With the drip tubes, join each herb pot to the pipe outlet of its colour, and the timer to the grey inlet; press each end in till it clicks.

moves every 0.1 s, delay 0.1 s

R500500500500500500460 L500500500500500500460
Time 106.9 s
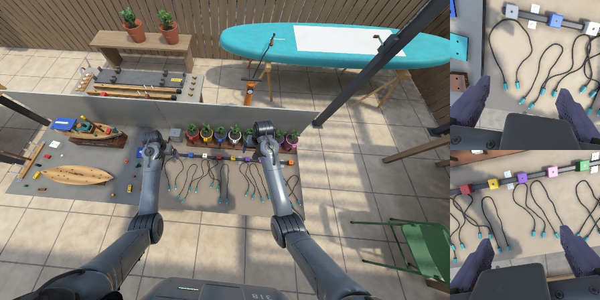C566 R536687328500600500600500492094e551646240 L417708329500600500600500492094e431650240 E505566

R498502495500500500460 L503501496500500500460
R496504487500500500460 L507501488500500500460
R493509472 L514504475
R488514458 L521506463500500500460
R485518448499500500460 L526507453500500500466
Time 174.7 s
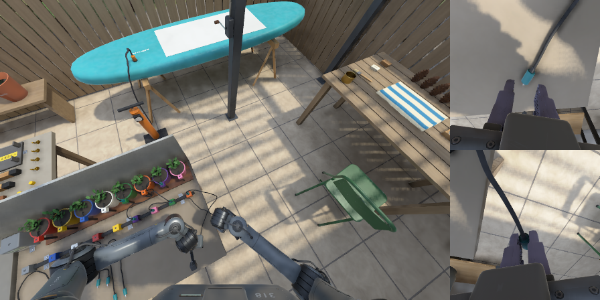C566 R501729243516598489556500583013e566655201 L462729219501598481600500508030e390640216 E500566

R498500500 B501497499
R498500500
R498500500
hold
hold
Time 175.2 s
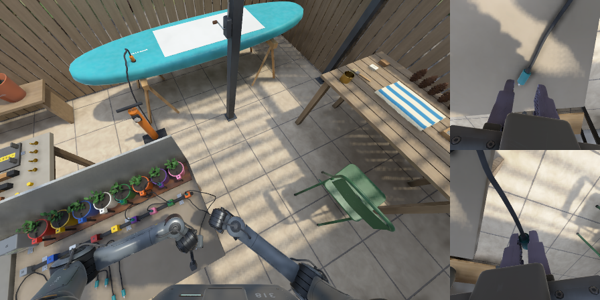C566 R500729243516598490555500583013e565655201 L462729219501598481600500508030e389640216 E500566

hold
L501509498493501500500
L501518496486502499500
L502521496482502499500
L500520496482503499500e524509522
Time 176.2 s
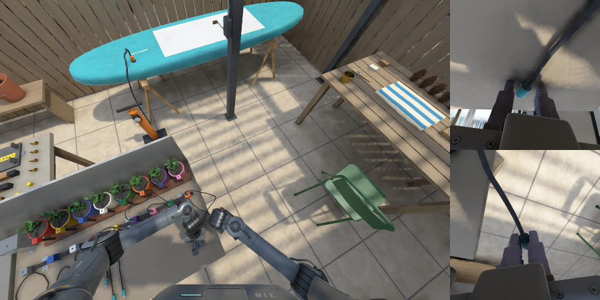C566 R500729243516598490555500583013e565656201 L462740216501587450600500503030e402645227 E500566

hold
L499501500500500500500
L499501500500500500470
hold
hold
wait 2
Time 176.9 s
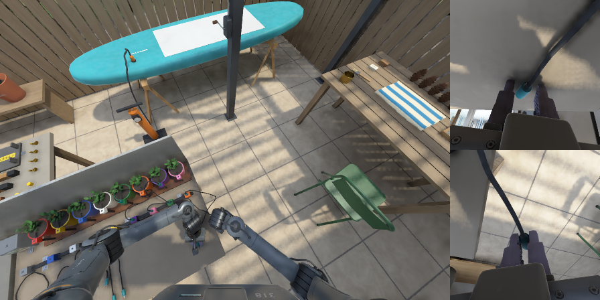C566 R500729243516598490555500583013e565655201 L462740217502586450600500503030e402645228 E500566

hold
L500501500
hold
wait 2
R494490505503500503500 L494491506506500501500e485491505
R487480511506501507500 L486479513512500501500e470482505
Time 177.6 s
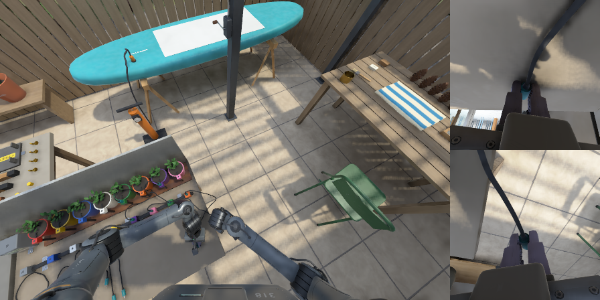C566 R500729243515598490555500583013e566655201 L462740217501587451600500503013e399643229 E500566

R475471521509502512500 L472468523518499501500e456473497
R465467530511502515500 L462463531523499502500
R458467535512502517500 L456463537526499502500
R457471537513502517500 L454466539527499502500
R461477535512502515500 L457471536524499501500
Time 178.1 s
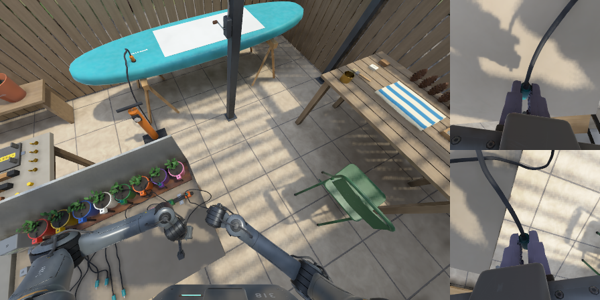C566 R483712258490599509558498581013e565656207 L444722233499599489600502505013e372623223 E500566

R465482531510502513500 L461476533521499501500
R467484529510502512500 L463479532521499501500
R467486529510501512500 L464481531520499501500
R468487529509501512500 L463482532519499502500
R466488531509502513500 L460482534521499502500
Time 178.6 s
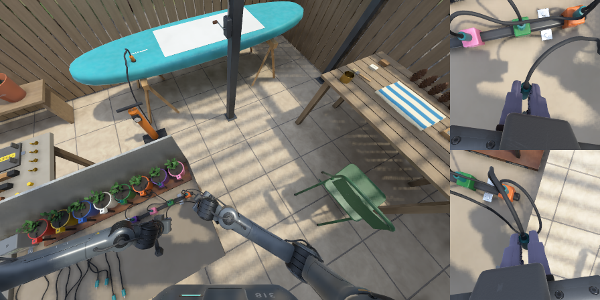C566 R464703275467590529562497579013e562655220 L423710250496596527600502508013e357599212 E500566

R461489535511502514500 L453482538524499502500
R456491538512502516500 L448483542526499502500
R456495539513502517500 L447486543527499503500
R460500536513502517500 L451492540528499503500
R468506529513502516500 L460499533528499502500
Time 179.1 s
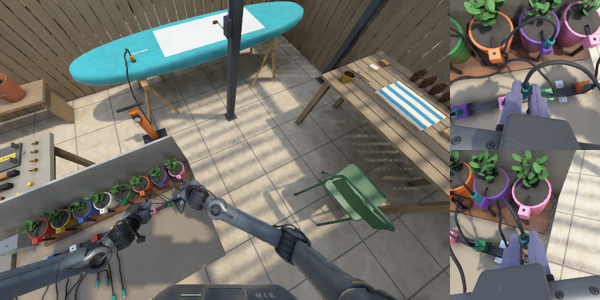C566 R441699295446569548565499576013e551651231 L397701271492575566599501511013e355592208 E500566

R478509521512502514500 L470503524524499502500
R488509511508502510500 L482506514516499502500
R494507505504501505500 L491506507509500502500
R498504501501500502500 L497504502504500501500
hold
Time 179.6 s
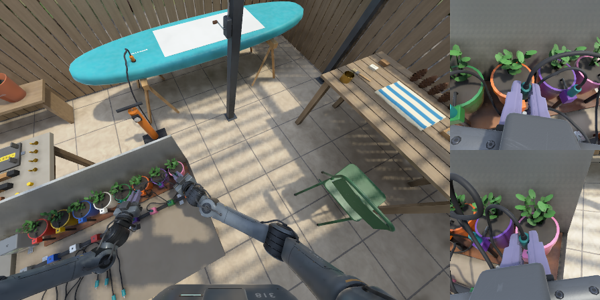C566 R432702303436550558567500574013e545650232 L385702281489550586599500512013e358603207 E500566

hold
hold
hold
hold
hold
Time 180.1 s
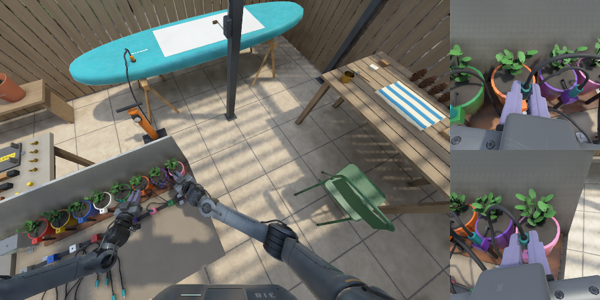C566 R432703303436550558567500574013e545650232 L385703280489550586599500512013e359604207 E500566

hold
hold
hold
hold
hold
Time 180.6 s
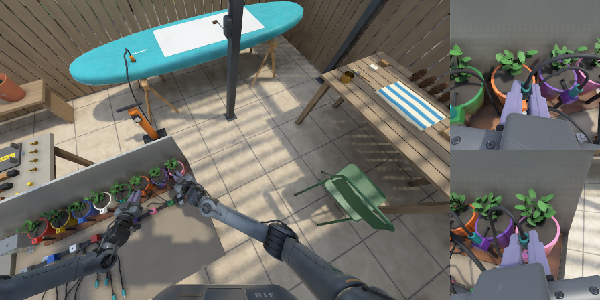C566 R432703303436550558567500574013e545650232 L385703280489550586599500512013e358604207 E500566

hold
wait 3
R500506500 L499506500
R499511500 L499511500
R499511500 L500511500
R500509500 L500509500
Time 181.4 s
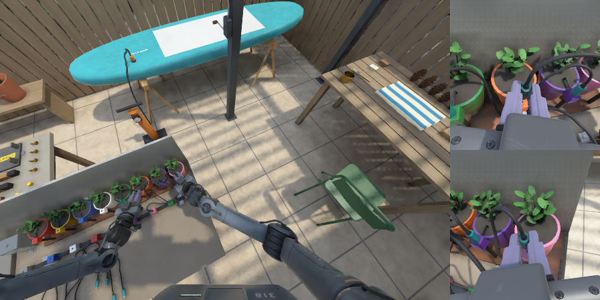C566 R432706303436550558567500574013e543650232 L385706281489550586599500512013e360606207 E500566

R500507500 L500507500
R500506500 L500506500
R500505500 L500505500
R500505500 L500505500
R502509498500500499500 L500508497499500500500
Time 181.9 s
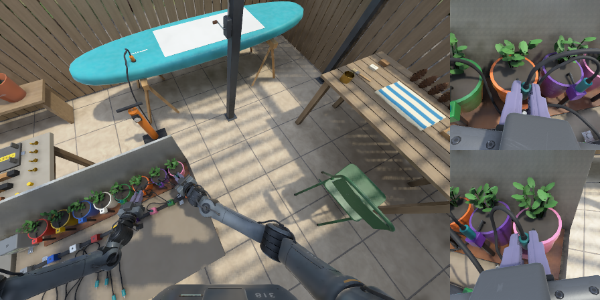C566 R432709303436550558567500574013e542650232 L385709281489550586599500512013e361609207 E500566

R505513496499500498500 L501511495497500500500
R507518494497500497500 L502513493496500500500
R509522493496500495500 L502516491
R511525492 L503517489495500500500
R512527491495500494500 L503519487
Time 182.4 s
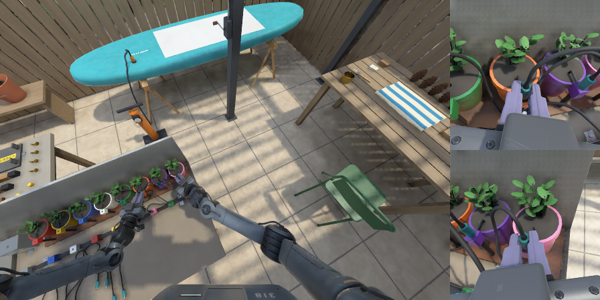C566 R432710302435549559567500574013e543650230 L385711280490549587599500512013e362612206 E500566

R511528492495500494500 L503520489
R509525494496500495500 L502517492494500500500
R505514497497500496500 L501510496496500500500
R501504500498500497500e498497511 L500502500498500500500
R500502501499500498500 L500501501
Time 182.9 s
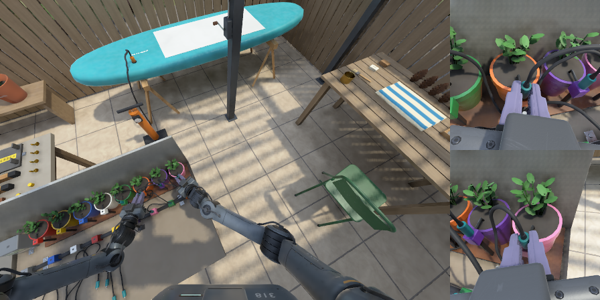C566 R432711303435549559567500574013e542650232 L385711280490549587599500512013e362611206 E500566

hold
hold
R500502501500500499510 L500501501499500500517
R500502501500500499509
hold
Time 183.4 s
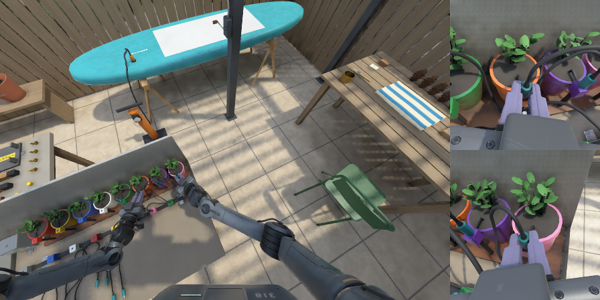C566 R432711303436550559567500574013e542649233 L385711280489550586599500512013e362610207 E500566

hold
hold
hold
R498495501
R497486502
